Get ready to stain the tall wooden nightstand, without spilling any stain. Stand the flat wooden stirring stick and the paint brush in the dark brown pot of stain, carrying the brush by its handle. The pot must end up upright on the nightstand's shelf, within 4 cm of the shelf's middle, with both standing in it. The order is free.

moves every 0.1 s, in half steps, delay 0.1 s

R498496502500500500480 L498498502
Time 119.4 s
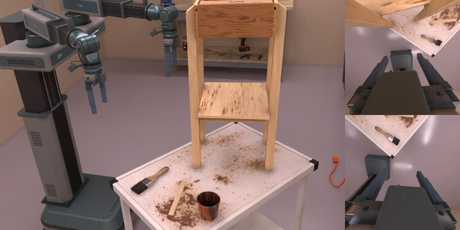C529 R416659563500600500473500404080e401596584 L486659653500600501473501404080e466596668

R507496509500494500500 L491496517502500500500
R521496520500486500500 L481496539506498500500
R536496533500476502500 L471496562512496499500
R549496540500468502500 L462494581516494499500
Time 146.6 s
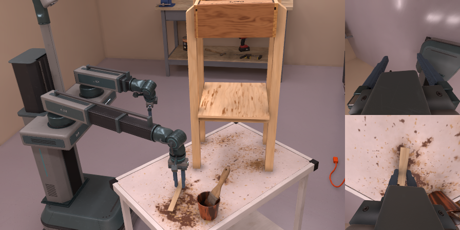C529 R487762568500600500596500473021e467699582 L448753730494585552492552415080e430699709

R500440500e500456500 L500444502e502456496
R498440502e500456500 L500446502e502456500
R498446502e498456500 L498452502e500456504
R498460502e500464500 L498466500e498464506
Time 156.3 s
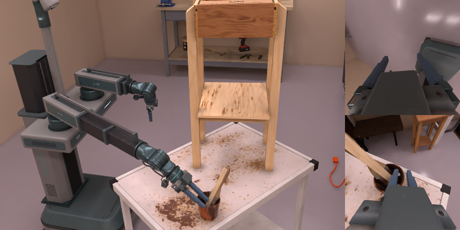C529 R513750520566569471450512414022e455706555 L448760730494586551492551414080e430706710

R498530504513498519500
R498520506509498515500
R498510506503498508500
hold
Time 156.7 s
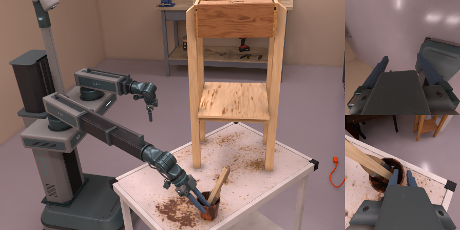C529 R513756520557579478450513414022e460706552 L448760730494586551492551414080e430706710

R500496502500500500500
R500496500500500500478
hold
hold
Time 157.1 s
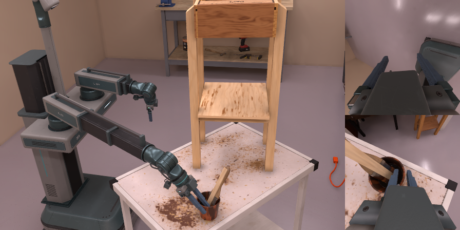C529 R513756520556580478450512414022e460706552 L448760730494586551492551414080e430706710

hold
hold
hold
hold
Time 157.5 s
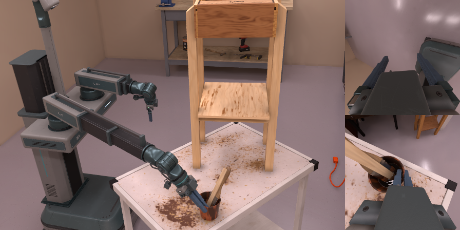C529 R513756520556580478450512414006e460706552 L448760730494586551492551414080e430706710

hold
hold
hold
hold
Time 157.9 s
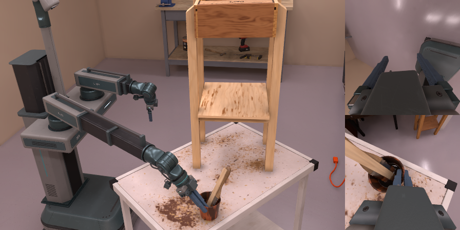C529 R513756520556580478450512414006e460706552 L448760730494586551492551414080e430706710

R498492502 L498496502
R498488502 L498490502
R498478502e498484500 L498482502e500484498
R500470502e498476500 L498474502e500476498
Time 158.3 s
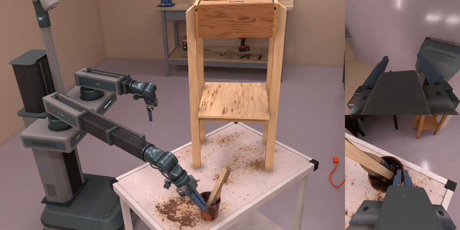C529 R513755520556580478450512414006e460704552 L448759730494586551492551414080e430704710

R500462502e500468500 L500466502e502468498
R498454502e498462500 L500458502e502462498
R498448502e496458500 L498452502e502458498
R498442502e494456502 L498446502e502456494
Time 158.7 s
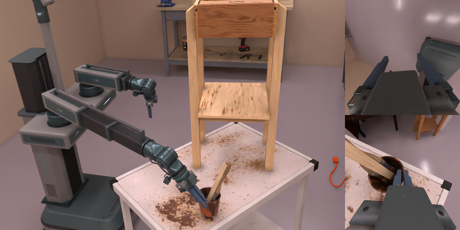C529 R513748520556580478450512414006e460696552 L448751730494586551492551414080e430696710

R498436502e492456503 L500440502e503456490
R498438502502500500500e492456501 L500442500e503456492
R498440502e496456500 L498444500e502456496
R498440502e498456502 L498444502e500456498
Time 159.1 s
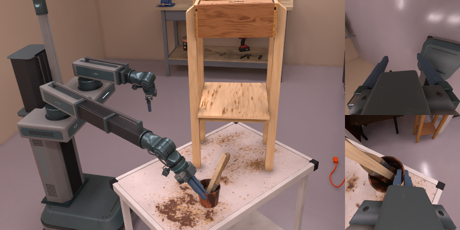C529 R513737520558578478450512414006e459686552 L448741730494585553492552415080e430686709

R498442502e498456502 L498444504e502456498
R498442502e500456500 L498446502e502456500
R500442502e500456502 L500446502e502456498
R500442504e500456502 L500446502e502456498
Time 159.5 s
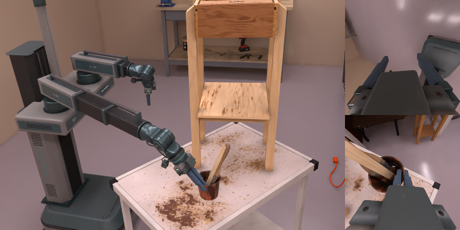C529 R513727520558578478450513414006e459676552 L448731730494585553492552415080e430676709

R498442504e498456502 L498444502e502456498
R498442502e498456502 L498444502e500456498
R498442502e498456500 L498444502e502456498
R498442502e498456502 L498444502e502456498
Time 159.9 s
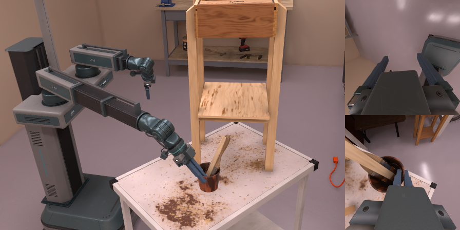C529 R513717520558578478450513414006e459666552 L448721730494585553492553415080e430666709

R498442502e498456502 L498444502e502456498
R498440502e498456502 L500444502e502456498
R498440502e498456502 L500444502e502456498
R498442502e498456500 L498446504e500456500
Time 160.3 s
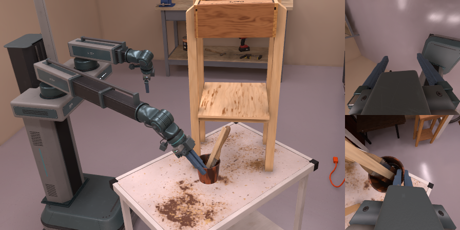C529 R513707520558578478450513414006e459656552 L448711729494584553492553415080e430656709

R498444502e500456500 L498446504e500456500
R498442502e500456502 L498444502e502456498
R500440504e498456502 L498444502e502456496
R500440504e498456502 L498444502e502456498
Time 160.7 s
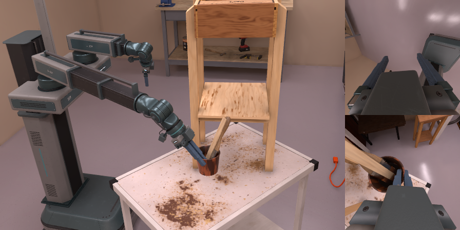C529 R513697520558578478450512414006e459646552 L448701730494585553492553415080e430646709

R498442504e500456502 L500446502e502456498
R498444502e498456500 L500446502e502456498
R498442502e498456500 L498444502e502456498
R498442502e498456500 L498446502e500456498
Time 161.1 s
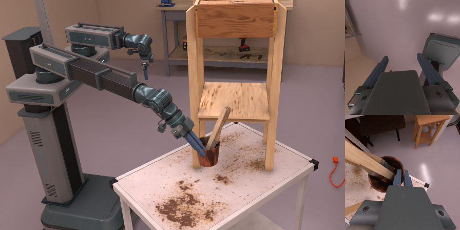C529 R513687520558579478450513414006e459636552 L448691730494585553492552415080e430636709

R498444502e500456500 L498448502e500456500
R498450502e504456498 L498454504e500456504
R498458504502500502500e506460498 L498460504e500460506
R498468504e502472500 L498470502e500472502
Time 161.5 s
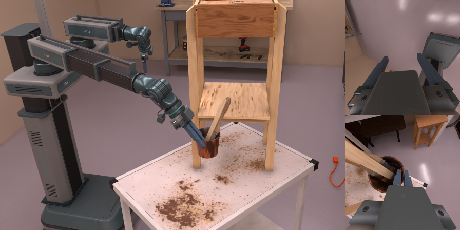C529 R513678520557579478450512414006e460627552 L448681730494585552492551414080e430627710

R498478502e502484500 L498482502e502484500
hold
hold
hold
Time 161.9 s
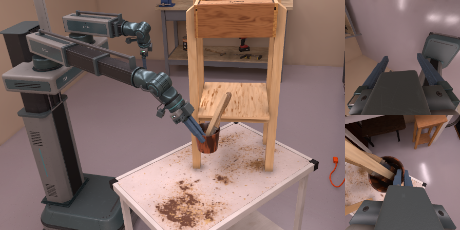C529 R513675520557580479450512414006e460624552 L448678730494586551492551414080e430624710

hold
R490494505
R479494506500498500500
R467494508
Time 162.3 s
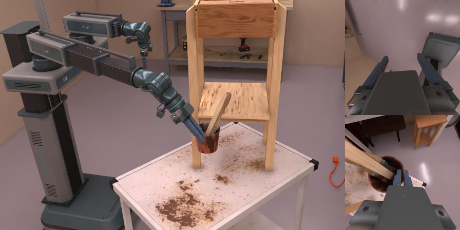C529 R512675521557579479450512414006e458625552 L448678730494586551492551414080e430625710

R457494509
R445494512
R435496515502504500500
R432496521502510500500
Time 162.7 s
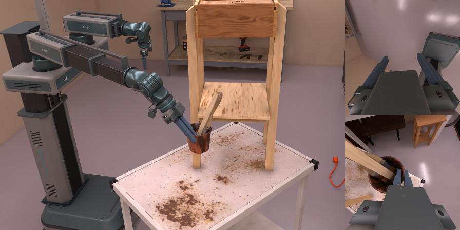C529 R502675522557580479451512414006e448625555 L448678730494586551492551414080e430625710

R436494527500516500500
R445494540500516500500
R452494550500514500500
R460496557500510500500
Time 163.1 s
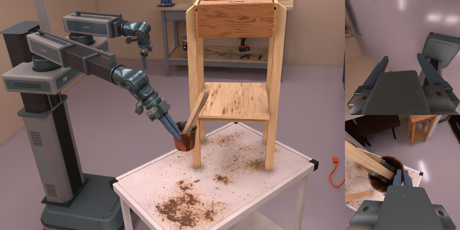C529 R490675529554580473442512420006e437625566 L448678730494586551492551414080e430625710

R465496562502506500500
R469496564
R471496566
R471494566500498500500
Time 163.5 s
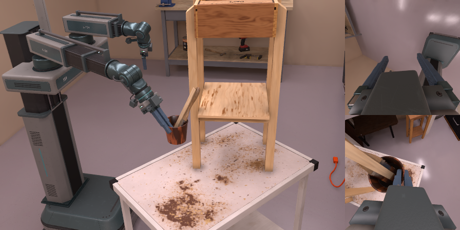C529 R483675541553580471439512422006e431625579 L448678730494586551492551414080e430625710

R473494566500496500500
R475494568500494500500
R477496568502494500500
R477496568502494500500
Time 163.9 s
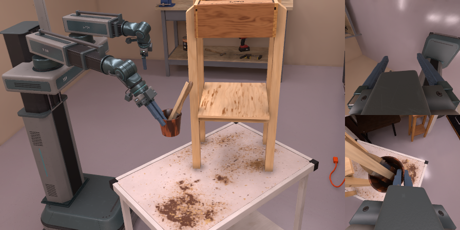C529 R477675556554580472441512420006e424625592 L448678730494586551492551414080e430625710

R477496568500494498500
R477494568500494498500
R479496567502494500500
R479496567502494500500
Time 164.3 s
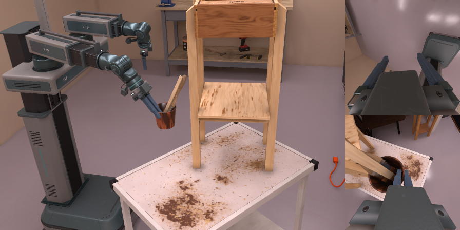C529 R473675570555580475445512418006e418625603 L448678730494586551492551414080e430625710

R479496569500494500500
R479496571500494500500
R481496569502494500500
R483496567
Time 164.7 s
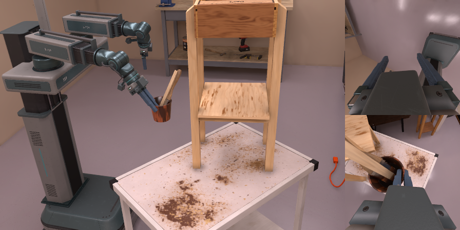C529 R469675584556580477448512415006e413625615 L448678730494586551492551414080e430625710

R485496569500498498500
R487496571
R491496569
R497496568502502500500
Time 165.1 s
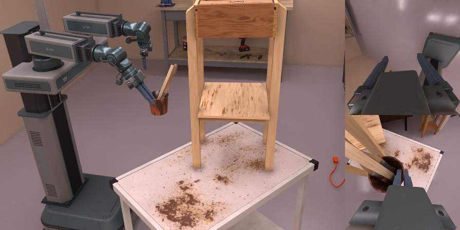C529 R466675599556580478449512415006e409625627 L448678730494586551492551414080e430625710

R503498568502506500500
R513498565502510500500
R525496560502514500500
R538496553500516500500
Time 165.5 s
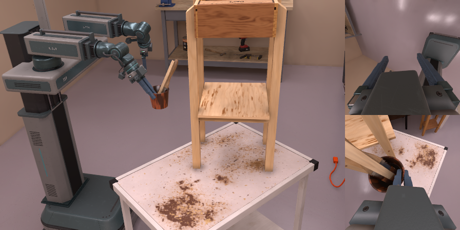C529 R468675613555580475445512418006e412625640 L448678730494586551492551414080e430625710

R547496546500516500500
R551496538502514498500
R556496532502514498500
R558496527502512500500
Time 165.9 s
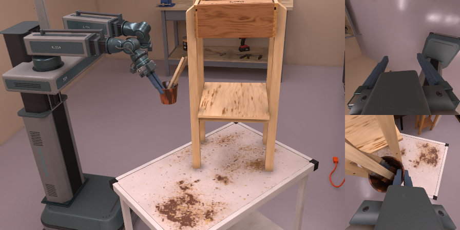C529 R479675622552580469435512425006e424625649 L448678730494586551492551414080e430625710

R560498525502508500500
R562496523500506500500
R563496521500504498500
R563496517
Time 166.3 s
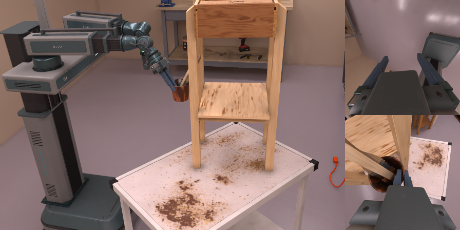C529 R493675627549580465431512429006e439625653 L448678730494586551492551414080e430625710

R563496515
R565496513
R565496513500498500500
R565496511500496500500
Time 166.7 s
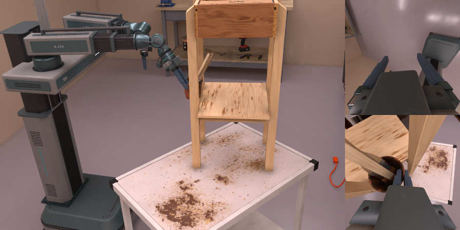C529 R507675630549580465430512429006e453625655 L448678730494586551492551414080e430625710

R566496507500494498500
R566494503500492498500
R568496503500488498500
R566496501500486498500
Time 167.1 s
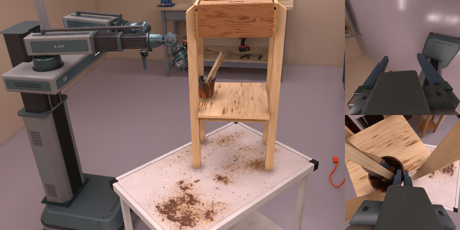C529 R522675631551580467434512426006e467625654 L448678730494586551492551414080e430625710

R566496497502486498500
R565496493500484498500
R565494491500482498500
R565494489500480498500
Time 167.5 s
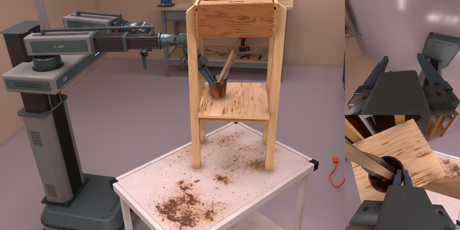C529 R537675630554580474443512419006e479625649 L448678730494586551492551414080e430625710

R563496487500480498500
R551496486500482500500
R539496489500484498500
R525494492500486498500
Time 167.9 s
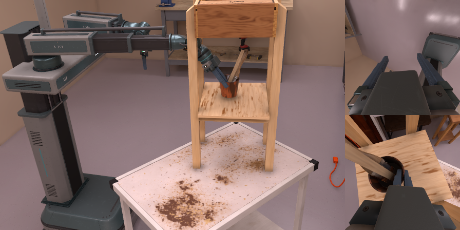C529 R550675627557580482455512411006e489625643 L448678730494586551492551414080e430625710

R514494495
R506494496
R500496500502498500500
hold
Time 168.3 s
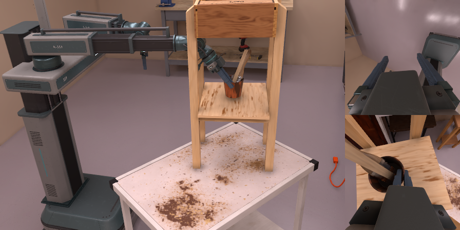C529 R553675626559580484460512409006e492625641 L448678730494586551492551414080e430625710

hold
hold
R498494502
hold
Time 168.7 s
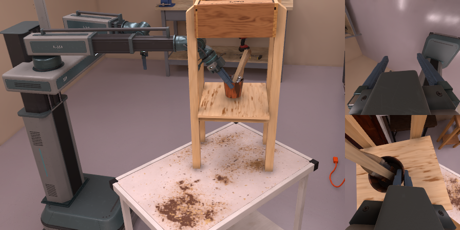C529 R553675626558580485460512409006e491625640 L448678730494586551492551414080e430625710

R498496502
R498498502 L498500500
R498500502 L498502500
R498502500 L498504500
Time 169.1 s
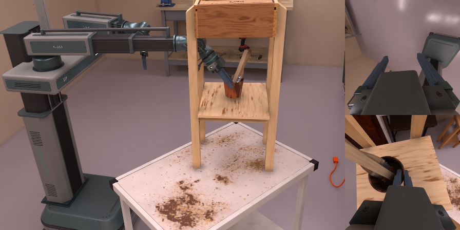C529 R553675626558580485460512409006e492625640 L448679730494586551492551414080e430625710

R498502500 L498506502
R496504500 L498506502
R496504502 L498506502
R498504502 L498506500
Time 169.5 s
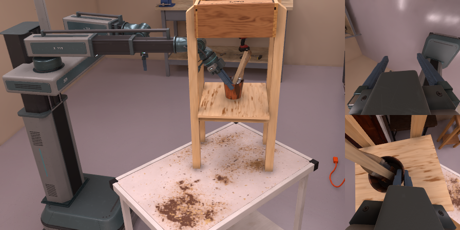C529 R553677626558580485460512409006e491627640 L448680730494586551492551414080e430627710

R498494500e500498500 L498496500e500498500
hold
hold
hold
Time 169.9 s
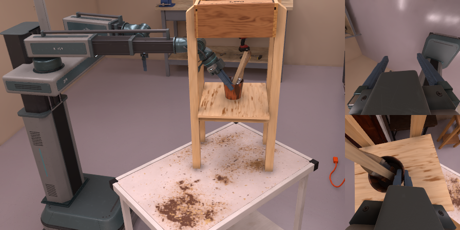C529 R553677626558580485460512409006e492627640 L448680730494586551492551414080e430627710

hold
R498496502500500500514
hold
hold
